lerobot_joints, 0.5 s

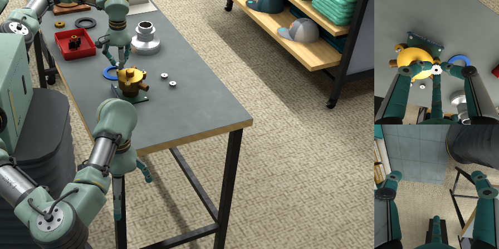R joints 91 52 -71 126 -127 134 116, 386 -235 190, 0 0 -100, 0 100 0, 142, tips 0 -82 147, 71 41 147, -71 41 147. L joints 63 87 -57 122 -128 117 163, 333 448 117, 0 0 -100, -98 22 0, 20, tips 0 18 146, 16 -9 147, -15 -8 147. Torso joints 330. Base. Camera 478 -1132 1162, 6 76 -64, 100 -3 5
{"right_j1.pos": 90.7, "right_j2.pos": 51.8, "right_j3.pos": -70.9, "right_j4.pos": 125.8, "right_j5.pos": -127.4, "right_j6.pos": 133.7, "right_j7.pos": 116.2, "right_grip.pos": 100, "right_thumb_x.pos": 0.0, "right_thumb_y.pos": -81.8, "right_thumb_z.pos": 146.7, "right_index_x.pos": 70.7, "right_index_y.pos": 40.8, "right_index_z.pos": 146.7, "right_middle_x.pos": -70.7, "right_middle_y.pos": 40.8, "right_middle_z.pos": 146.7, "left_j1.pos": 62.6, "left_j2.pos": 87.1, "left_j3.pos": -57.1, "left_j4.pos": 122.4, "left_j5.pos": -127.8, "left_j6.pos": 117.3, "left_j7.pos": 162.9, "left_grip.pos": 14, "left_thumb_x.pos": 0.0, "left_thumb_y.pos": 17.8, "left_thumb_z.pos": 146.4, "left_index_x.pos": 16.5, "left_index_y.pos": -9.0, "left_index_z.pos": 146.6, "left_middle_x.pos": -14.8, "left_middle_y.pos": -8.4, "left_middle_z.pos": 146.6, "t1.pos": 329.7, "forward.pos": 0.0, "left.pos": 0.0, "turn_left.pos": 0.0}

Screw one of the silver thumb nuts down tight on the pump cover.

{"right_j1.pos": 90.7, "right_j2.pos": 51.8, "right_j3.pos": -70.9, "right_j4.pos": 125.8, "right_j5.pos": -127.4, "right_j6.pos": 133.7, "right_j7.pos": 116.2, "right_grip.pos": 100, "right_thumb_x.pos": 0.0, "right_thumb_y.pos": -81.8, "right_thumb_z.pos": 146.7, "right_index_x.pos": 70.7, "right_index_y.pos": 40.8, "right_index_z.pos": 146.7, "right_middle_x.pos": -70.7, "right_middle_y.pos": 40.8, "right_middle_z.pos": 146.8, "left_j1.pos": 61.3, "left_j2.pos": 87.5, "left_j3.pos": -57.9, "left_j4.pos": 122.5, "left_j5.pos": -127.2, "left_j6.pos": 114.1, "left_j7.pos": 161.6, "left_grip.pos": 3, "left_thumb_x.pos": 0.0, "left_thumb_y.pos": 9.4, "left_thumb_z.pos": 142.6, "left_index_x.pos": 6.3, "left_index_y.pos": -2.2, "left_index_z.pos": 141.4, "left_middle_x.pos": -5.6, "left_middle_y.pos": -2.7, "left_middle_z.pos": 142.2, "t1.pos": 329.8, "forward.pos": -0.1, "left.pos": 0.2, "turn_left.pos": 0.0}
